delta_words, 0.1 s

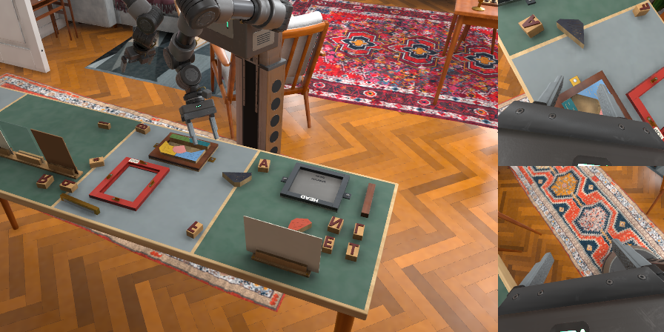R -465 869 1767, -36 82 45, 78 0 63, 110. L -140 883 1258, 27 79 -56, -89 -1 -45, 64. Base. Camera 959, 0 62 78, 100 0 0

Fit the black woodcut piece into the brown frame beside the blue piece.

L right 10 down 1 near 12 cw 9 B500500500
